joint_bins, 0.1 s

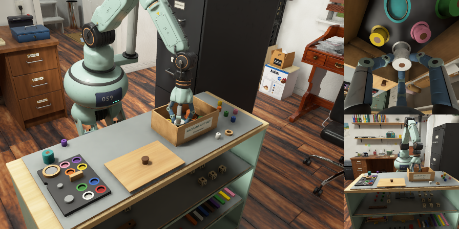R joints -14 33 99 -18 35 13, 515 91 883, 13 -12 -98, 96 26 10, 39, tips 0 -27 146, 24 14 146, -24 14 146. Torso joints 267. Base. Camera 1260 -538 1506, -67 53 -52, 59 81 6

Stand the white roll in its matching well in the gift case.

128 130 128 127 126 129 44 128 128 128 128 128 128 128 128 128 128 128 128 128
